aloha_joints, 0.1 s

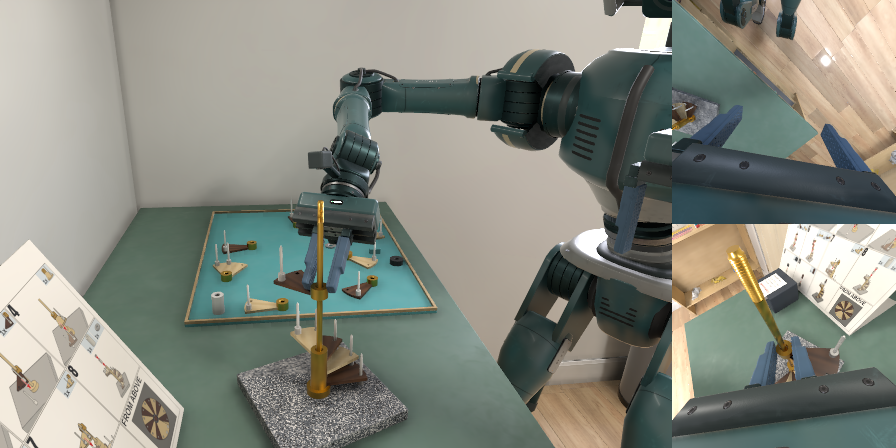R joints 89 54 -99 105 -116 31 29, 583 -157 193, 64 46 -61, 58 -81 0, 21. L joints 98 47 -75 117 -76 106 -107, 378 174 292, 0 0 -100, 0 100 0, 110. Torso joints 362. Base. Camera 936 307 504, -59 -72 -37, -78 62 2
[1.707, 0.816, -1.307, 2.033, -1.319, 1.849, -1.875, 1.00, 1.554, 0.947, -1.729, 1.826, -2.025, 0.546, 0.512, 0.19, 0.362, 0.000, 0.000, 0.000]

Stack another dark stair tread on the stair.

[1.706, 0.815, -1.307, 2.032, -1.319, 1.849, -1.876, 1.00, 1.479, 0.933, -1.728, 1.799, -2.111, 0.505, 0.547, 0.00, 0.362, 0.000, 0.000, 0.000]
